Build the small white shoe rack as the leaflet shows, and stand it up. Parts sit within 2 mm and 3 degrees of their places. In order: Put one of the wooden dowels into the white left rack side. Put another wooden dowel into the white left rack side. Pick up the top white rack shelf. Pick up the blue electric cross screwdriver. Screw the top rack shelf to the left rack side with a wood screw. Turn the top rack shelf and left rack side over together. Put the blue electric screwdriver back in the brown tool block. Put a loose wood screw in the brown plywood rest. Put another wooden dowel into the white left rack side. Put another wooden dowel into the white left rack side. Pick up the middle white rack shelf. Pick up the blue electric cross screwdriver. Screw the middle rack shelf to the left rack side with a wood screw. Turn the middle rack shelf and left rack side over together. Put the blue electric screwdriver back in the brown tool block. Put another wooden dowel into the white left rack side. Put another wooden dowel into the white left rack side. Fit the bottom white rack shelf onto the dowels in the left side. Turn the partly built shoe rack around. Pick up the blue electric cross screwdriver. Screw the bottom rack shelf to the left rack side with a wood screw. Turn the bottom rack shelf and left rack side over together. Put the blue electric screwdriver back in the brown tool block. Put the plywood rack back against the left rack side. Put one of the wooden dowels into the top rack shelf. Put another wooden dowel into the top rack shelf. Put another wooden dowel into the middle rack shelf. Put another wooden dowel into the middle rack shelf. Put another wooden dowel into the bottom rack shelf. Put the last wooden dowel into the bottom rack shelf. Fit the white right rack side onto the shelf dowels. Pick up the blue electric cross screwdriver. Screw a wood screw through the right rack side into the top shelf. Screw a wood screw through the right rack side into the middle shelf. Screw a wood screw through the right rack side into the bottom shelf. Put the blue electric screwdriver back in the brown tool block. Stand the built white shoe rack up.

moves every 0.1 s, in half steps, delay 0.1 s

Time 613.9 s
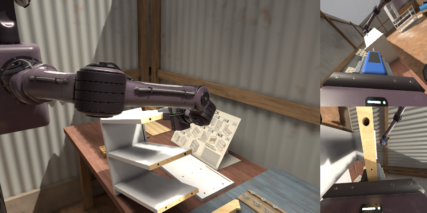C518 R502577460444536574478407529016e470529366 L409596576558501419442571460042e318552571

R528460466477506483500e505464520
R504468499480506485500e503484508
R476476534482506486500
R455482555482502486500
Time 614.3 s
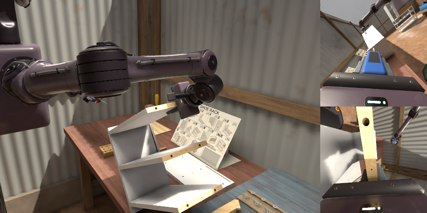C518 R504572459453557567467418547016e470524367 L409596576558501419442571460042e318552571

R443486566482496488500
R439490571482492488500
R439494573482492488500
R439498571482494488500
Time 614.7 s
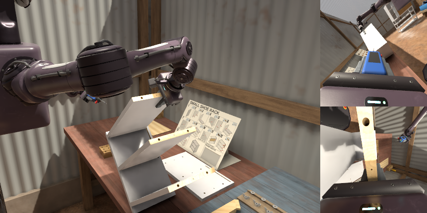C518 R493572475461572558459430559016e472522371 L409596576558501419442571459042e318552571

R439502569482494488500
R441504569482494488500
R443510568482494488500e524462588
R445514568480496489500e522464598
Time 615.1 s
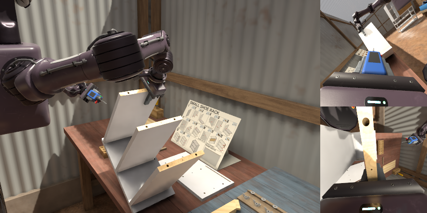C518 R482575489468582547452443567016e476518381 L409596576558501419442571459042e318552571

R445518566480496489500e515464607
R445522566480498489500e509470612
R451528557480498487500e501474613
R462536544478498485500e493478612
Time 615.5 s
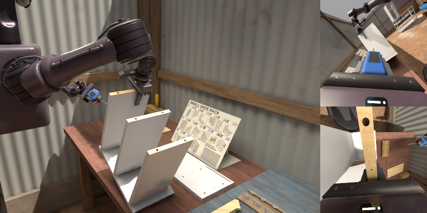C518 R469584506478592533446461574016e479510407 L409596576558501419442571459042e318551571

R478546519475498483500e488484601
R499556494473500481500e485490585
R510556483475498481500e484496577
R510550486480498485500e485500569
